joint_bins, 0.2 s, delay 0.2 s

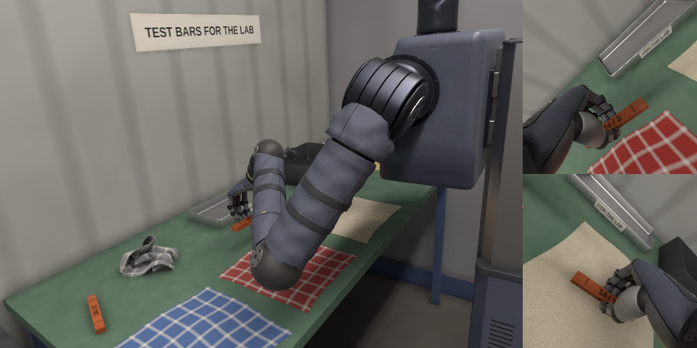R joints -2 43 -28 124 13 -68 42, 420 -224 19, 0 0 -100, 100 6 0, 15, tips 15 31 125, 21 61 125, 4 61 125, -12 60 122, -28 58 109. L joints 25 24 -43 118 12 -90 43, 485 90 99, 0 0 -100, -99 12 0, 15, tips 15 -31 125, 21 -61 125, 4 -61 126, -13 -60 121, -28 -58 109. Torso joints 759. Base. Camera -140 811 530, 59 -74 -31, -80 -60 -9

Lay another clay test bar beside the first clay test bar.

128 128 128 128 128 128 128 1 128 126 129 128 129 129 128 129 128 128 128 128 128 128 128 128 128 128 128 128 128 128 0 128 128 128 128 128 128 128 128 128 128 128 128 128 128 128 128 128 128 128
